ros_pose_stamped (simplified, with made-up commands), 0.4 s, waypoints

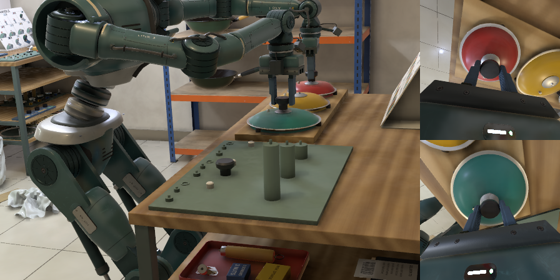R 462 134 88, 1 -1 -100, 99 -14 2, 40. L 457 525 87, 1 0 -100, 13 -99 0, 40. Base. Camera 881 -1473 461, -35 89 -28, 93 35 -6
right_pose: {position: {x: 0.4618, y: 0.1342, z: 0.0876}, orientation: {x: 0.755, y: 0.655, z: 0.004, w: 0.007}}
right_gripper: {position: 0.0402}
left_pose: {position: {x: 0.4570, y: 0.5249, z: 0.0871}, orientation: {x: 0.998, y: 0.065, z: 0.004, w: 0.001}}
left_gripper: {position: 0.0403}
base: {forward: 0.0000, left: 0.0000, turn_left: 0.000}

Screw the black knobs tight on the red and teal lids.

right_pose: {position: {x: 0.4619, y: 0.1342, z: 0.0868}, orientation: {x: 0.733, y: 0.680, z: 0.001, w: 0.004}}
right_gripper: {position: 0.0556}
left_pose: {position: {x: 0.4571, y: 0.5249, z: 0.0861}, orientation: {x: 0.995, y: 0.095, z: 0.004, w: 0.005}}
left_gripper: {position: 0.0503}
base: {forward: -0.0001, left: -0.0003, turn_left: 0.000}
